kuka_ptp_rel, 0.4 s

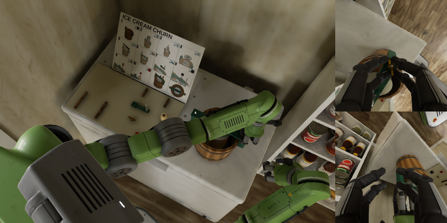R joints 18 -3 71 52 153 140 -24, 573 -245 276, 27 36 -89, -80 60 0, 22, tips 18 -19 147, 18 19 147, -18 19 147, -18 -19 147. L joints -28 58 20 19 139 120 -154, 630 -100 232, 0 0 -100, -78 -62 0, 4, tips 19 7 145, 18 -14 147, -18 -6 145, -18 14 147. Torso joints 836. Base. Camera 97 -167 1370, 32 29 -90, 66 -75 0

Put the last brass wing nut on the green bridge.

R: GRIP(21.6)
L: PTP_REL {A1 0.06, A2 -0.11, A3 0.27, A4 -0.02, A5 -0.11, A6 0.20, A7 -0.18}
L: GRIP(18.2)
L: SET_thumb({thumb_x 0.0, thumb_y 6.7, thumb_z 1.1})
L: SET_index({index_x 0.0, index_y -3.2, index_z 0.0})
L: SET_middle({middle_x 0.0, middle_y -8.4, middle_z 0.9})
L: SET_ring({ring_x 0.0, ring_y 1.4, ring_z -0.1})
